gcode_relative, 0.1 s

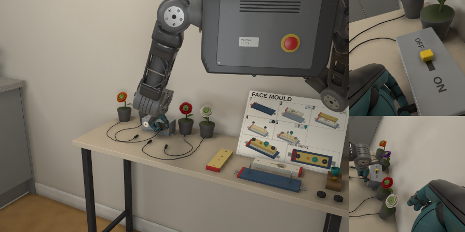R 391 -1 383, 0 0 -100, 81 59 0, 96, tips 15 -12 123, 21 106 124, 4 106 125, -13 107 122. L 547 354 33, 21 -40 -89, -25 -90 35, 0, tips 15 -37 106, 18 -57 108, 6 -45 63, -10 -43 55. Camera -984 141 661, 94 10 -33, 11 -99 2

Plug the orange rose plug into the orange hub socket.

T1 G91 G1 X-0.2 Y0.3 Z0.0
T2 G91 G1 X-1.3 Y1.1 Z0.0
